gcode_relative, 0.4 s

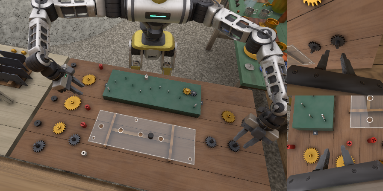R 420 -351 941, -4 43 -90, 100 9 0, 34. L 627 373 912, 32 -28 -91, 65 76 -1, 34. Base. Camera 809 -50 1559, -51 0 -86, -4 100 2

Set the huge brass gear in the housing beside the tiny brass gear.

T1 G91 G1 X23.0 Y-58.2 Z-33.3 A-0.4 B-0.2 C-4.7 S33.8
T2 G91 G1 X1.9 Y1.9 Z-3.5
